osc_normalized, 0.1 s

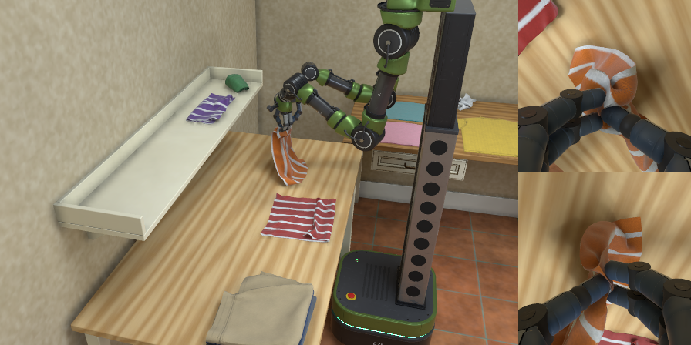R 509 -113 235, 5 0 -100, -91 -42 -5, 0, tips 0 -5 142, 12 8 145, -12 7 145. L 511 46 264, 5 -3 -100, 77 -63 6, 0, tips 0 6 141, 12 -7 145, -12 -8 144. Base. Camera 60 1904 1182, 25 -82 -51, -96 -27 -2

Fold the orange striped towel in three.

[0.011, 0.015, -0.001, 0.000, 0.000, 0.000, 1.00, 0.000, 0.000, 0.000, 0.000, 0.000, 0.000, 0.000, 0.000, 0.000, 0.014, 0.019, 0.009, 0.000, 0.000, 0.000, 1.00, 0.000, 0.000, 0.000, 0.000, 0.000, 0.000, 0.000, 0.000, 0.000, 0.000, 0.000, 0.000]
